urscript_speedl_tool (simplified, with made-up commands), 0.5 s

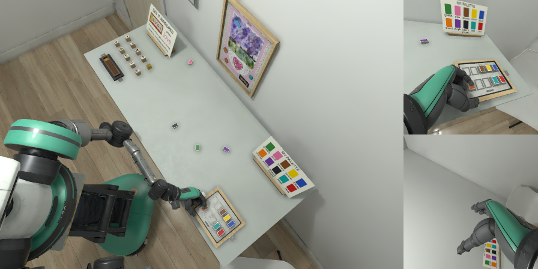R -45 444 -140, 75 -17 64, 66 13 -74, 96, tips 15 -12 123, 21 106 124, 4 106 125, -13 107 122, -28 104 102. L 17 975 18, 35 70 -62, -80 -13 -59, 22, tips 15 -18 124, 18 -68 125, 7 -44 74, -10 -40 66, -21 -39 59. Base. Camera 1004, 3 94 35, 100 -3 0

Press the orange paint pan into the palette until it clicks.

right: speedl(in_tool([0.000, 0.000, 0.000, 0.00, 0.00, 0.00]), a=5)
right: rq_move(0)
right: set_thumb([0.000, 0.000, 0.000])
right: set_index([0.000, 0.000, 0.000])
right: set_middle([0.000, 0.000, 0.000])
right: set_ring([0.000, 0.000, 0.000])
right: set_little([0.000, 0.000, 0.000])
left: speedl(in_tool([0.037, -0.006, -0.084, 0.12, 0.07, -0.09]), a=5)
left: rq_move(167)
left: set_thumb([0.000, 0.000, 0.000])
left: set_index([-0.007, -0.011, -0.003])
left: set_middle([0.000, 0.000, 0.000])
left: set_ring([0.000, 0.000, 0.000])
left: set_little([0.000, 0.000, 0.000])
set_base([0.000, 0.000, -0.002])
